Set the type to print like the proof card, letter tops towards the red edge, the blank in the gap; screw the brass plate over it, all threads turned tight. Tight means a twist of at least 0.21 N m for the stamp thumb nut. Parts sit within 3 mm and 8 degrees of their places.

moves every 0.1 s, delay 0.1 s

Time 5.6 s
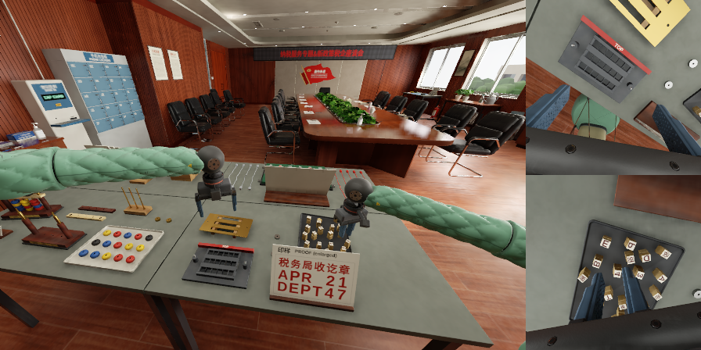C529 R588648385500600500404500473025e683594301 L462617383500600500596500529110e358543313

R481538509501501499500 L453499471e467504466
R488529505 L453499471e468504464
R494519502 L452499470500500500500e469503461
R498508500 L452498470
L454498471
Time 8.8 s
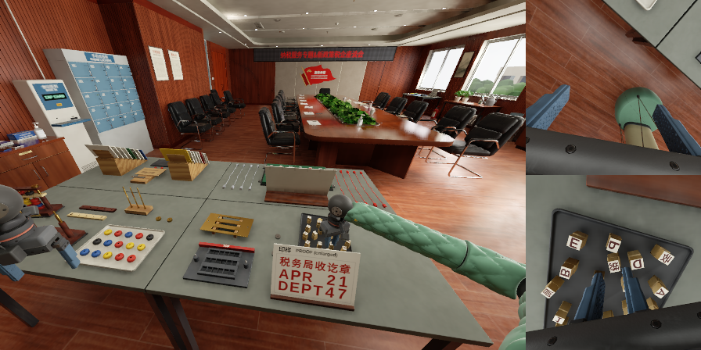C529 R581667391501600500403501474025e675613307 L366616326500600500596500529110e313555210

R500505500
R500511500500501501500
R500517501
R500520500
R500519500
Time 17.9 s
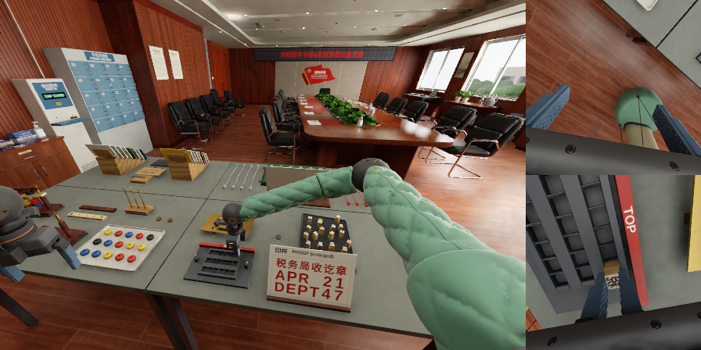C529 R478675388500600500513500599015e596573379 L367617325500600500596500529110e314555209

R501504499500500500510
R501501499500500500509
hold
hold
R501497499
R501491499
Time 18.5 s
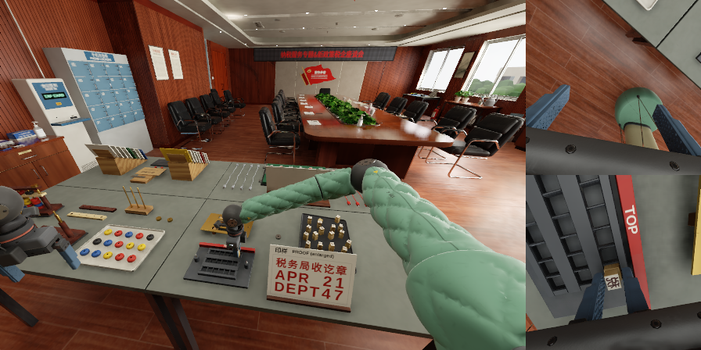C529 R478678388500600500514500599024e595574379 L367617325500600500596500529110e314555209

R501484499
R501476500
R504473500
R514479501500506500500
R525488502500512500500
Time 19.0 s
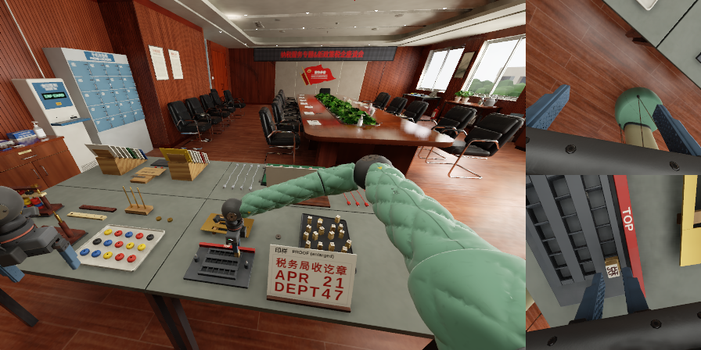C529 R478670388500600500514500599024e598570379 L367617325500600500596500529110e314555209

R535493504500516501500e527498492
R540495504500518501500e531497490
R541497504500519500500
R540498504500519500500
R540499504500519500500
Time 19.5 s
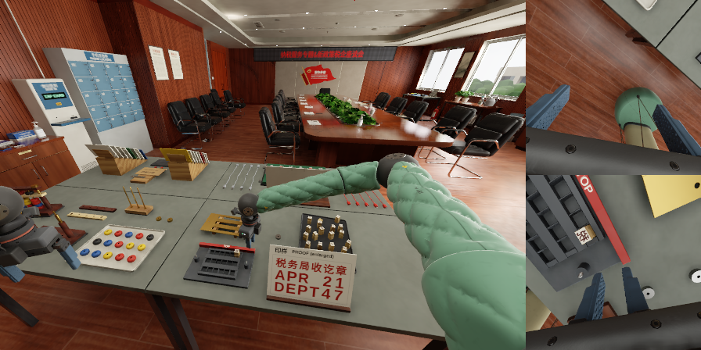C529 R495665390499600500541500591024e614567374 L366617325500600500596500529110e314555210

R540499504500519500500
R541499504499519500500e527500486
R542499505499520500500
R541499504500519500500
R542500504500519499500
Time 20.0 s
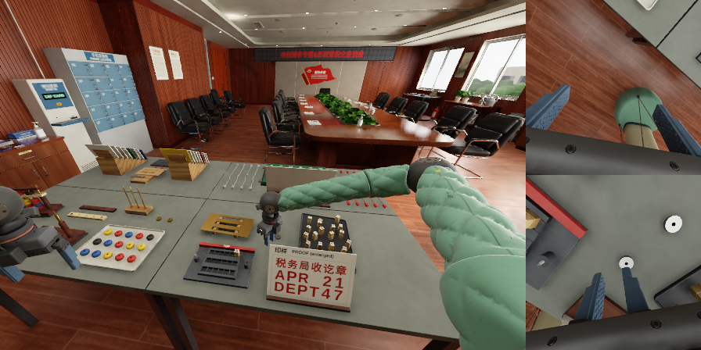C529 R516665393499600500570501572024e633567365 L366617325500600500596500529110e314555209

R540499504500519499500
R540499504500520500500e526498482
R541499504500519500500
R542499505500519500500
R542500504500519500500
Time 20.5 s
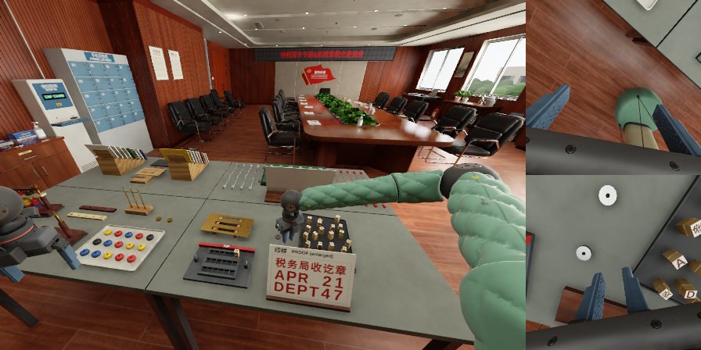C529 R537665396499600500590500543024e649566354 L366617325500600500596500529110e313555209

R540499504500519500500
R540499504500519500500e520499481
R540499504500519500500e519498481
R540499504500519500500e518499481
R540499504500519499500e516501482
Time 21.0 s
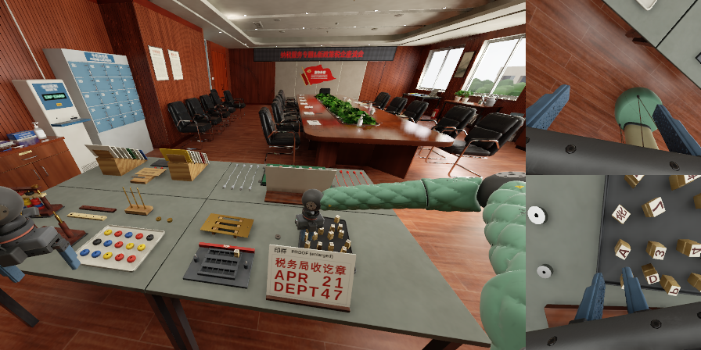C529 R558666398499600500600501509024e663566341 L366617325500600500596500529110e313555210

R541499505500519499500e517499481
R540499504500519500500
R539499504500519500500
R539498504500519500500
R540500504500519500500
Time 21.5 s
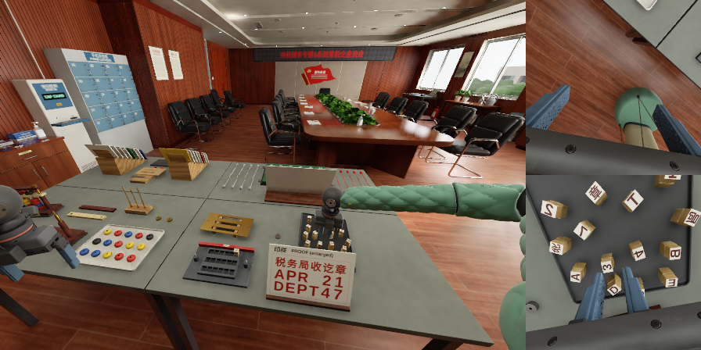C529 R577665401499600500597501477024e673565329 L366616325500600500596500529110e313555210

R540501504500519500500
R540502504500519499500e509499486
R539503504500519499500e508499487
R537505504500518500500e506499490
R531508503500515500500
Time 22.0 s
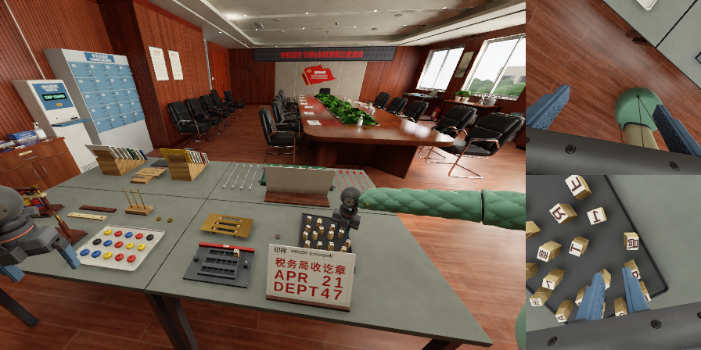C529 R600667404500600500582500442024e680566318 L366617326500600500596500529110e313555210

R521509501500510500500
R512510500500506499500
hold
R500501499
hold
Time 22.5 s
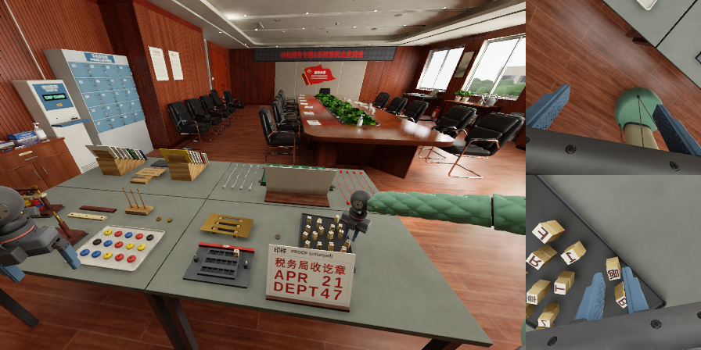C529 R609672405500600499571500429024e682566315 L365617326500600500596500529110e312555210

hold
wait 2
R499498500
R498498500
hold
hold
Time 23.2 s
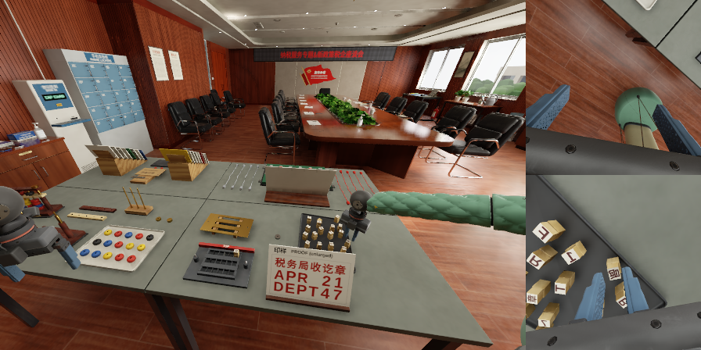C529 R609672405500600500571500430024e682566315 L366617326500600500596500529110e313555210

hold
R499503497501501500500
R498509495501502500500
R498513496
R499514498
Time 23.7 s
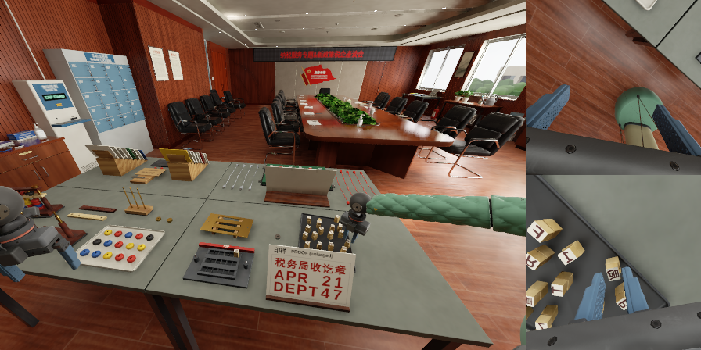C529 R609675404500600500570500428024e682567315 L366617326500600500596500529110e313555210

R500511499
R500505499
R500501499
hold
hold
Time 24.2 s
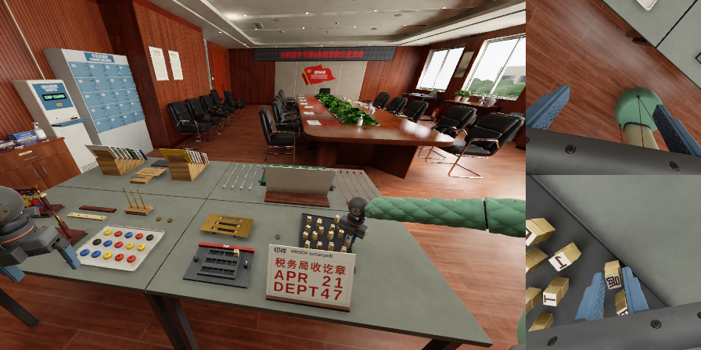C529 R608679404500600500570500428024e681568316 L366617326500600500596500529110e313555210

R500498499500500500476
hold
hold
R500498499
R500497499
R500490499
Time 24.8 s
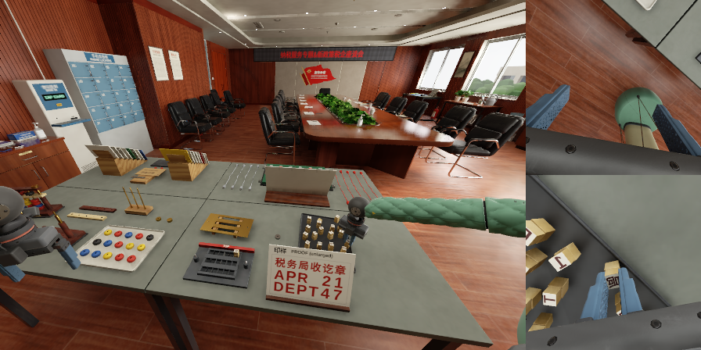C529 R608679404500600500570500428015e681568316 L366617326500600500596500529110e313555210

R500482499
R500471499
R497464498500499501500
R485464497500494500500
R472472496500488500500e493494514
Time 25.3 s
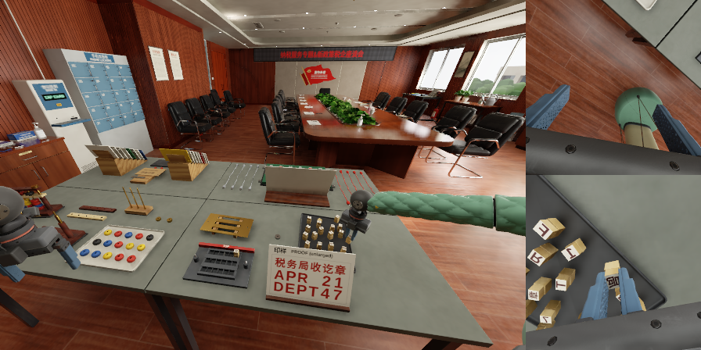C529 R608669404499600500570501429015e683566313 L366617326500600500596500529110e313555210

R462481496500483500500
R458489496500481500500
R456494495500481500500
R456496495500481500500
R457497494500481500500
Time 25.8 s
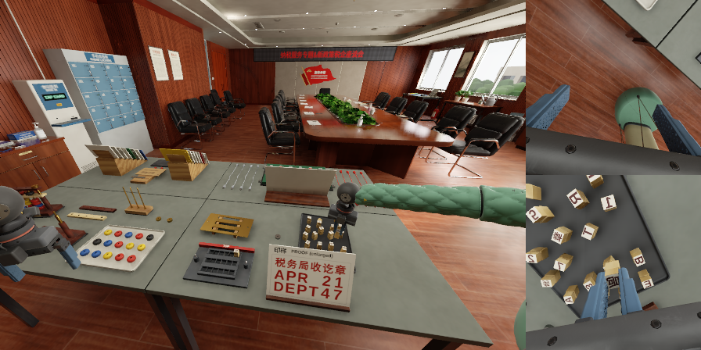C529 R590660403500600500588500452015e679565321 L366617326500600500596500529110e313555210

R458498494500481500500e478499531
R457498494500480501500e476498532
R457498495500481501500
R458498495500481500500
R457498495500481500500
